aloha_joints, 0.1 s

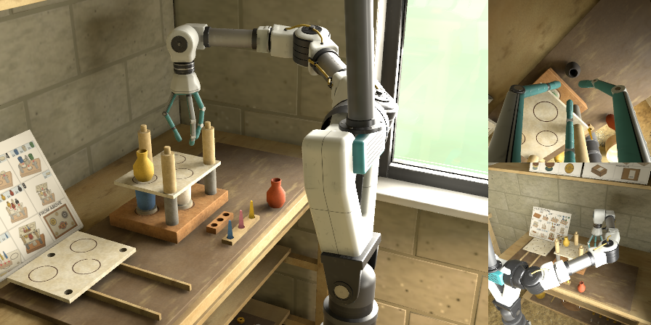R joints 113 50 -106 71 -78 92 1, 630 -335 172, -1 0 -100, -95 -30 1, 44, tips 0 -28 200, 25 14 200, -24 14 200. Torso joints 290. Base. Camera -350 1142 887, 43 -80 -41, -88 -47 -2
[1.968, 0.878, -1.859, 1.235, -1.369, 1.605, 0.024, 0.25, 0.000, -0.028, 0.200, 0.025, 0.014, 0.200, -0.024, 0.014, 0.200, 0.290, 0.000, 0.000, 0.000]

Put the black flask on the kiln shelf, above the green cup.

[1.902, 0.892, -1.867, 1.193, -1.397, 1.534, -0.031, 0.25, 0.000, -0.028, 0.200, 0.025, 0.014, 0.200, -0.024, 0.014, 0.200, 0.290, 0.000, 0.000, 0.000]
